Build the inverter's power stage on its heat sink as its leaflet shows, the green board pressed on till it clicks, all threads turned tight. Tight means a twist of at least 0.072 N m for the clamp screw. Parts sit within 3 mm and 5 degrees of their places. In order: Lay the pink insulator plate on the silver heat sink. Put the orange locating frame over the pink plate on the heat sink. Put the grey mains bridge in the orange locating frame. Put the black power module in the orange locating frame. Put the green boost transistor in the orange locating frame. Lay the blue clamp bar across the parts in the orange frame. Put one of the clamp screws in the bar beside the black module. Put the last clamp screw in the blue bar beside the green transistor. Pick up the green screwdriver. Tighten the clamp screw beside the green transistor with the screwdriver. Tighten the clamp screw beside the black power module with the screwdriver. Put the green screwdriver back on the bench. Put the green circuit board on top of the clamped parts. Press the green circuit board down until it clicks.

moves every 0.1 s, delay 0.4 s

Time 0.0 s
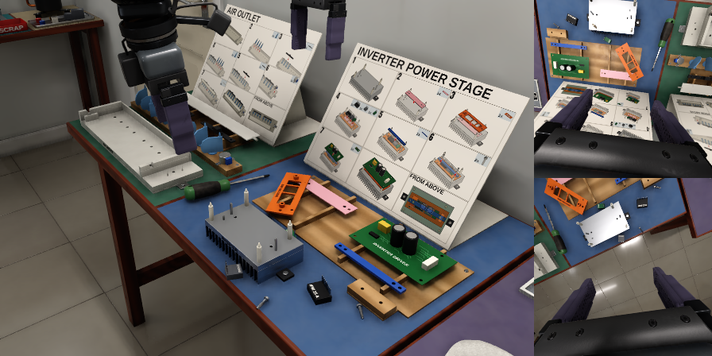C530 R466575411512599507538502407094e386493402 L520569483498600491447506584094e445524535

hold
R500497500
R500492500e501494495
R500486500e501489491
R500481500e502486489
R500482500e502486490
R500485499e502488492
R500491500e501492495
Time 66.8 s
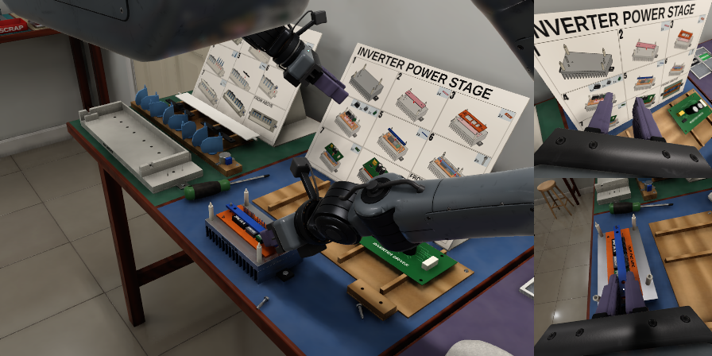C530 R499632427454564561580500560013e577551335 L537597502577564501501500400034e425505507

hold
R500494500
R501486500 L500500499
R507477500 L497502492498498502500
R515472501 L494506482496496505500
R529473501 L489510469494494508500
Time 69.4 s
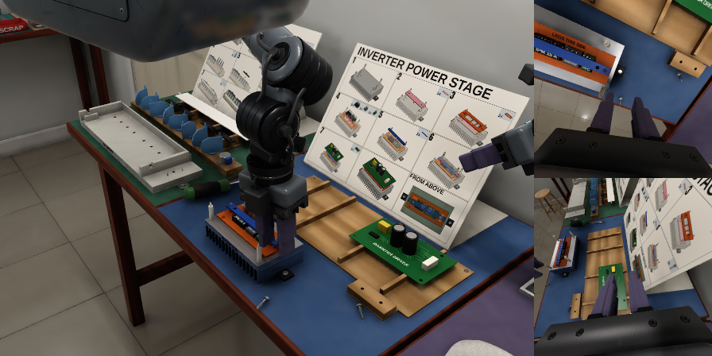C530 R579597429454564561580500560021e600514321 L500626409504600500577497436031e477537477

L500512500
hold
hold
hold
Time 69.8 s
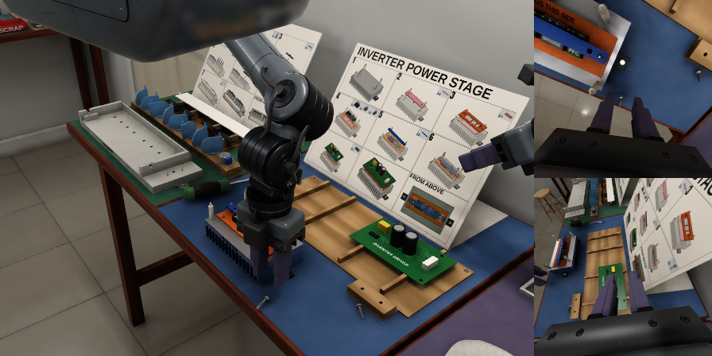C530 R579597430454564561580500560021e600514321 L499637406500600500579500439031e476543472

L500504501
L500509501
L500513501
L500514501
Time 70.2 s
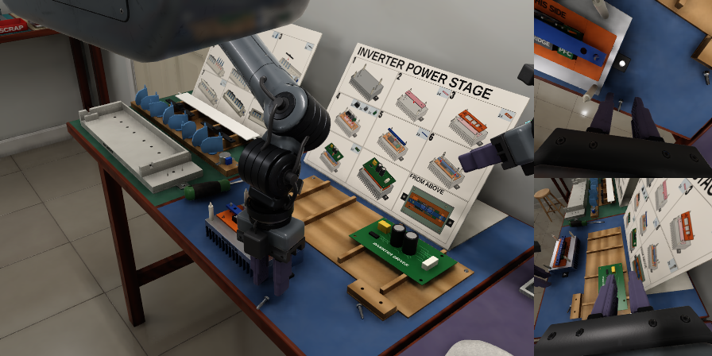C530 R579597430454564561580500560021e600514321 L499640406501600500579500439031e475544472

L500510500
L500506500499500500500
L500503500
hold
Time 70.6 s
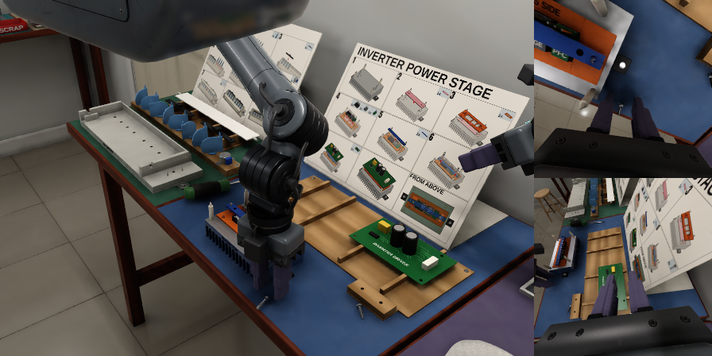C530 R579597430454564561580500560021e600514321 L499643406501600500579500439031e474545471

L500501500500500500469
hold
hold
hold
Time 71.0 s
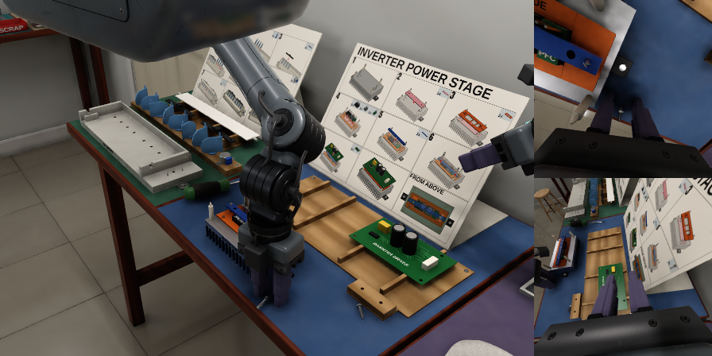C530 R579597430454564561580500560021e600514321 L499647406500600500579499438031e474546471

hold
hold
hold
hold
hold
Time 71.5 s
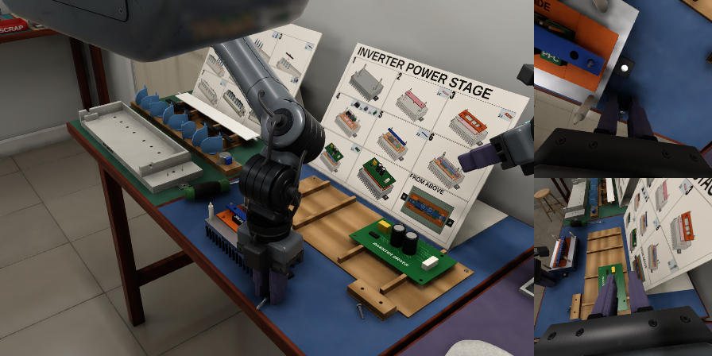C530 R578597430454564561580500560021e600514321 L498647406500600500579500438013e474546471

hold
L500494500
L500486500
L500475500
L500467501
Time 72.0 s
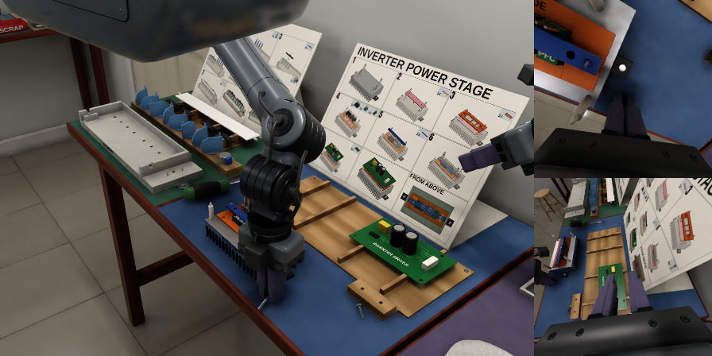C530 R579597430454564561580500560021e600514321 L499647406500600500579499438008e474546471

L500462501500501500500e513483507
L500461502499502499500e519474510
L498467506496507497500e505473521
L495477510493513494500e480481531
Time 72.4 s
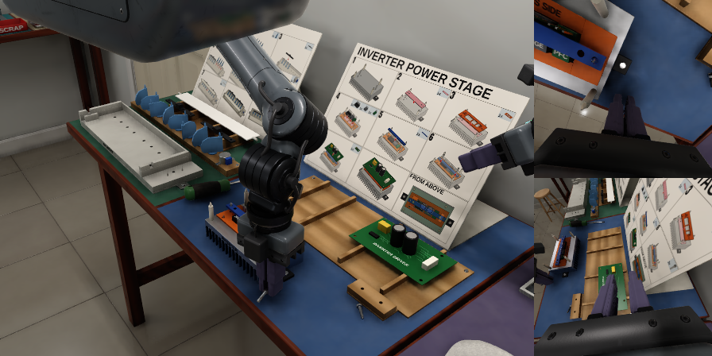C530 R579597430454564561580500560021e600514321 L499641406501600499579499439008e474545472

L494488512492516491500e460491535
L496497512491516490500
L496500511491515490500
L496499512492515489500
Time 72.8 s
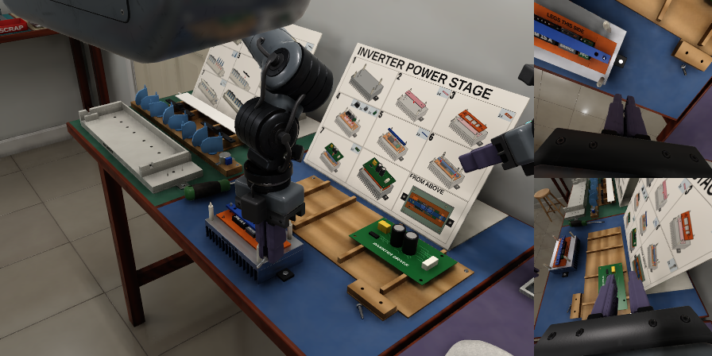C530 R579597429454564561580500560021e600514321 L499625407503600497576495435008e478535479

L496499513492516488500
L496500513493516487500
L496501513493515486500
L495501513493516485500
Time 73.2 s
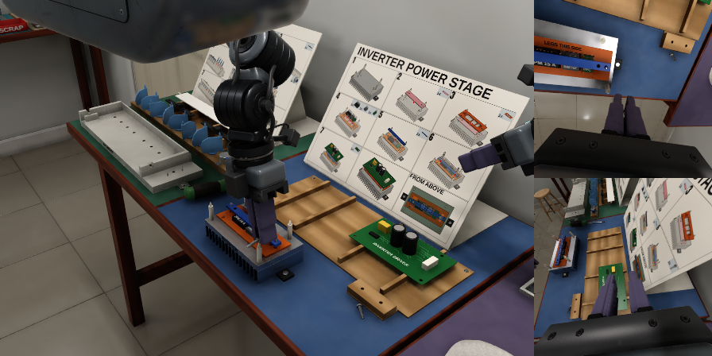C530 R579597430454564561580500560021e600514321 L496622412514597482556477421008e460531493

L493500518492521479500
L492499523491525473500e442489501
L490498527492525468500e444494495
L489498527493523464500e461495495
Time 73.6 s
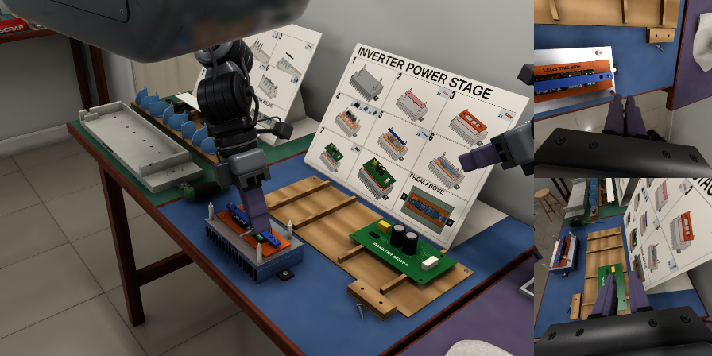C530 R579597430454564561580500560021e600514321 L495621418526591467531460414008e440525501

L490498527494521462500e478498496
L490497528496519461500e491505495
L489497528497516460500
L489497526497512460500
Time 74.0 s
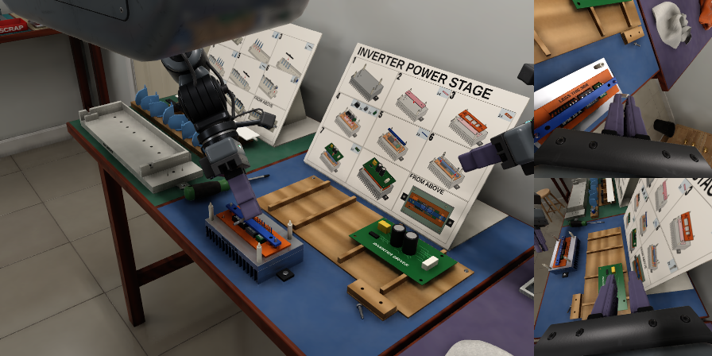C530 R579597430454564561580500560021e600514321 L492621426540575447489447416007e417521501

L491500522498509466500
L493504516498506474500
L496506509499503484500
L497507503499501492500
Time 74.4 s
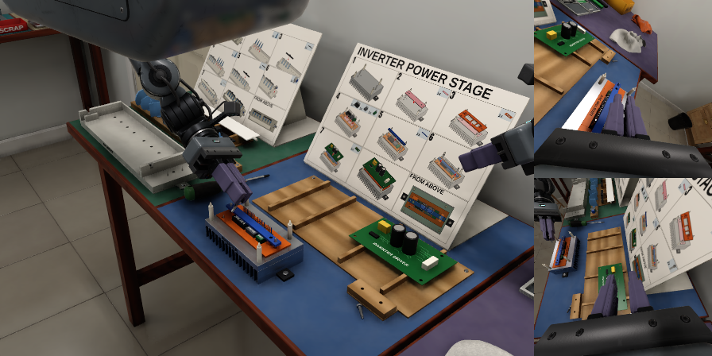C530 R579597430454564562580500560021e600514321 L486620440556538426433468433007e412522499

L499504501
L500502500
hold
hold
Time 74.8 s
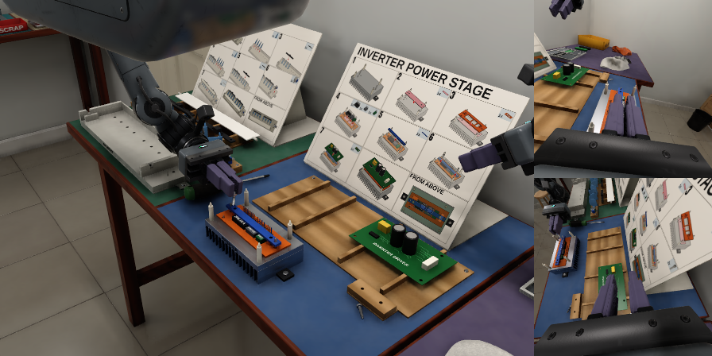C530 R579597430454564561580500560021e600514321 L483621448559512420420496440007e414532495

hold
L501501500499500499500
L501503500499500498500
L500505499499500498500
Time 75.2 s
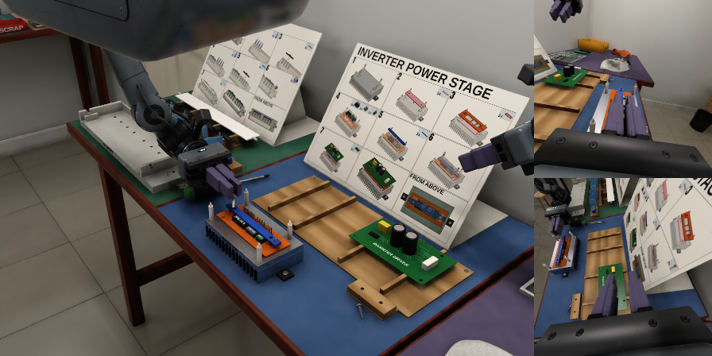C530 R579597430454564561580500560021e600514321 L483622449559510420420498441007e414534493

L500508500
L501510499
L501510499
L500508500
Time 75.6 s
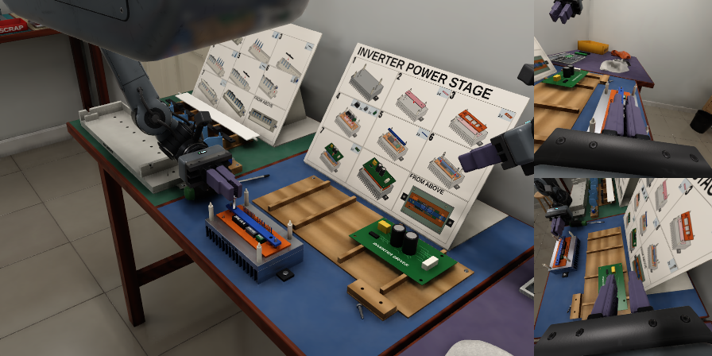C530 R579597430454564561580500560021e600514321 L483623448559508420419499441007e415536492

hold
hold
hold
L500500501500500500510
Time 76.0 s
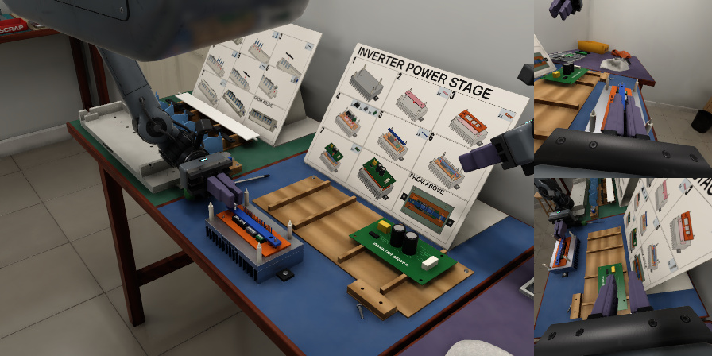C530 R579597430454564561580500560021e600514321 L483627448559508420420499441007e416540490

hold
hold
hold
hold
L500500500
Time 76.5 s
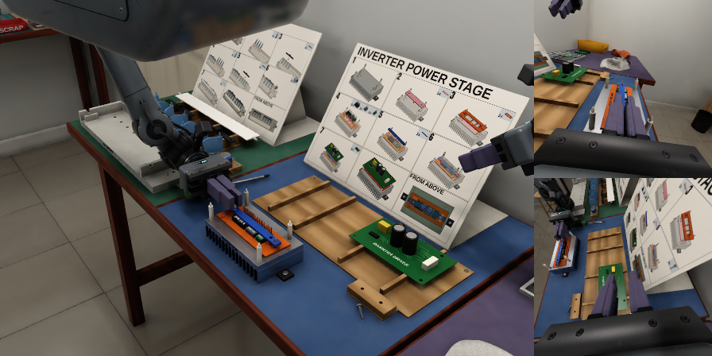C530 R579597429454564561580500560021e600514321 L483628448559508420419499441007e416541489

hold
hold
L500493500
L501486499500500500504
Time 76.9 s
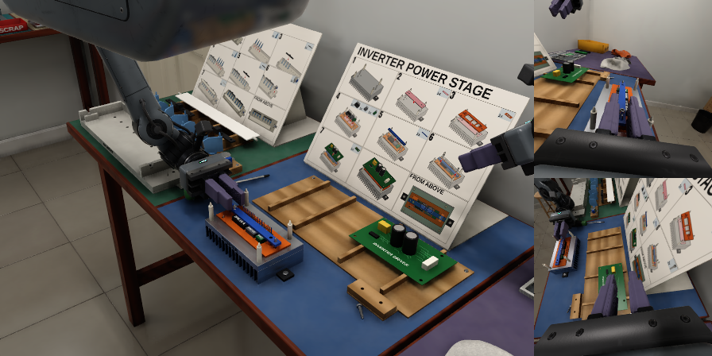C530 R579597430454564561580500560021e600514321 L483628448559508420420499441017e416541489

L505480496503501501500
L511480489507502502509
L521488478513503504500
L529499467519504506514
L535506460524506508500
